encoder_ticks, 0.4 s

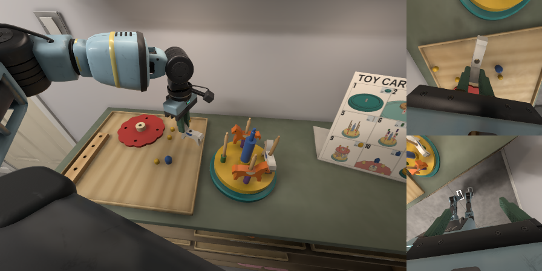R joints 143 55 -69 124 -48 115 -99, 300 -246 364, 0 0 -100, 0 -100 0, 110. L joints 130 43 -112 96 100 -79 -46, 530 252 109, 0 0 -100, -100 10 0, 19. Torso joints 429. Base. Head 23 46. Camera 176 31 490, 64 27 -72, 39 -92 0
3675,2679,1266,3457,1505,3354,926,110,3526,2543,778,3139,3191,1152,1520,19,429,0,0,2048,2309,2570

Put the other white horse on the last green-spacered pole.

3675,2679,1266,3457,1505,3354,926,110,3581,2498,805,3177,3239,1112,1954,9,429,0,0,2048,2308,2570
